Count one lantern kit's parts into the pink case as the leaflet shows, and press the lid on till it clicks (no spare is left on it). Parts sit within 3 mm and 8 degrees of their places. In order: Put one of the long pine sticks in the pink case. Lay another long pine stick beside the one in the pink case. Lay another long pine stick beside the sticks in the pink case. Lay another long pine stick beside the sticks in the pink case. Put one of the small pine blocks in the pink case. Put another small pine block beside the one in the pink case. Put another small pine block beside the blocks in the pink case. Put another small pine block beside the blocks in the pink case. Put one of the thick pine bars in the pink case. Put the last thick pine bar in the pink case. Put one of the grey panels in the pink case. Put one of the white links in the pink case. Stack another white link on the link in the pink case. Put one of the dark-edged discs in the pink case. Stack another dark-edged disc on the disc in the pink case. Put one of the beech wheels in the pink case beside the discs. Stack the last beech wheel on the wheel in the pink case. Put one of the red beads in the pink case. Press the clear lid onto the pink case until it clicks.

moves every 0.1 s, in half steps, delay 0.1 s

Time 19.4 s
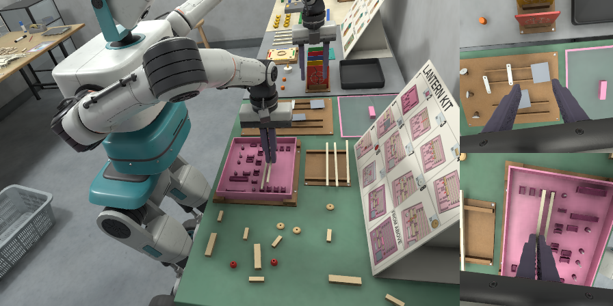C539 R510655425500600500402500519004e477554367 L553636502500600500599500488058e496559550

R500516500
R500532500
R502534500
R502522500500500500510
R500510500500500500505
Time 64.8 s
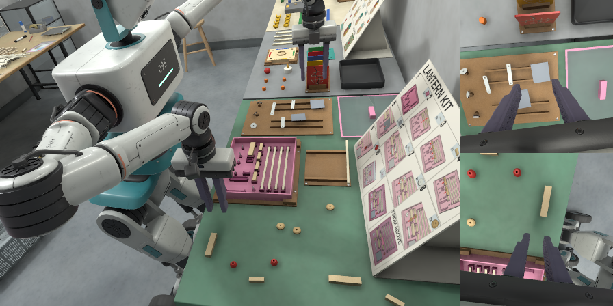C539 R472652376501600501402501519025e427572317 L553636502500600500599500488058e496559550

R475514425
R484518450
R493514475
hold
hold
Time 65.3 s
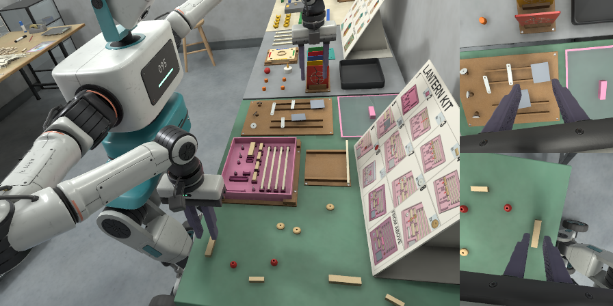C539 R468655365500600500402500519025e413580314 L553636502500600500599500488058e496559550

hold
R500524500
R500546500
R500544498
R500530500e502516498
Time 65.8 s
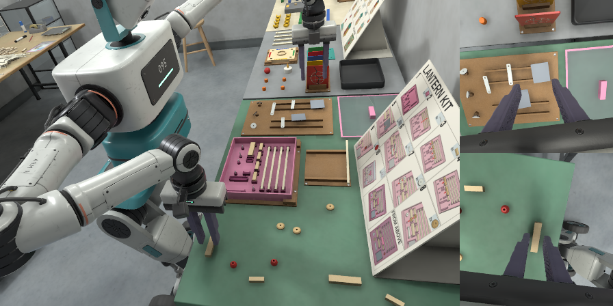C539 R468663365500600500402500519025e415581314 L553636502500600500599500488058e496559550

R500514500
hold
R500500500
R500500500500500500485
R500500500
hold
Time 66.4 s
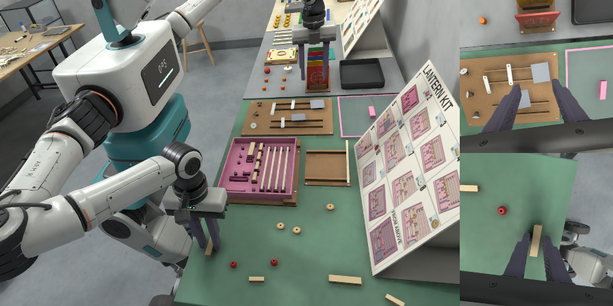C539 R468664365500600500402500519025e415583314 L553636502500600500599500488058e496559550

hold
hold
hold
R500496500
R500480500500500500497
R501462504500500500497
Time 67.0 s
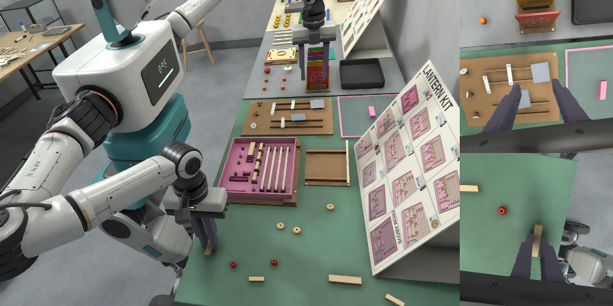C539 R468664365500600500402500519013e414582314 L553636502500600500599500488058e496559550

R509446523500500500497
R519442547500500500497
R529460574500500500506
R535482593e619442536
R536494601
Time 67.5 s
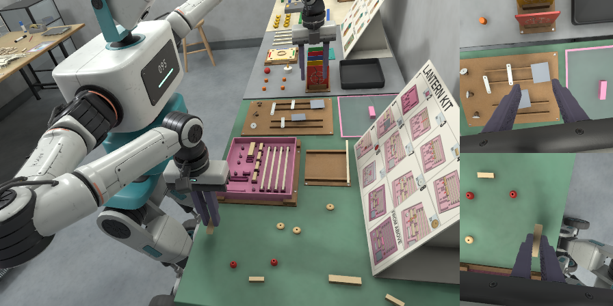C539 R474651380500600499402500519013e433572319 L553636502500600501599500488058e496559550

R538498601
R538502601
R539502602
R539500602e592480584
R539500602502498500500
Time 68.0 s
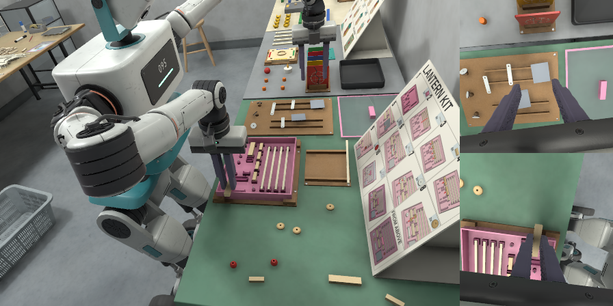C539 R483651405500600499402500519013e463564338 L553636502500600501599500488058e496559550

R540504598
R536508591
R528514568
R517518544
R510514520
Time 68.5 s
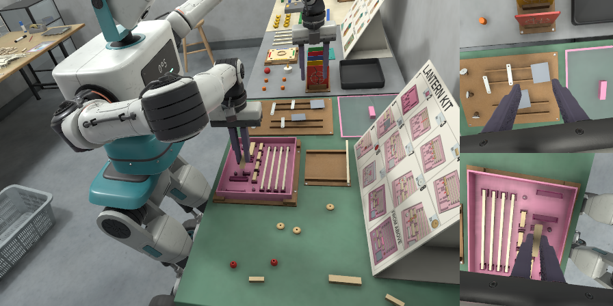C539 R491653427500600499402500518013e478565358 L553636502500600500599500488058e496559550

hold
hold
hold
R502516498
R502532498
